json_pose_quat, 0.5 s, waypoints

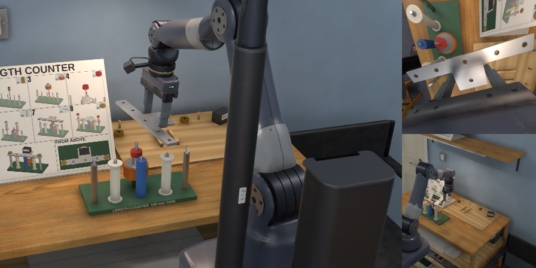R 549 112 1032, -1 9 -100, 97 24 1, 71. Base. Camera -951 588 1805, 82 -33 -46, -35 -94 6
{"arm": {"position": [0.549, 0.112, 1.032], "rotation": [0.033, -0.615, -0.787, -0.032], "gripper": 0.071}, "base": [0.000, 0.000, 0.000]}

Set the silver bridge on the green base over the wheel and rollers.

{"arm": {"position": [0.500, 0.151, 1.042], "rotation": [0.021, -0.342, -0.939, -0.015], "gripper": 0.062}}
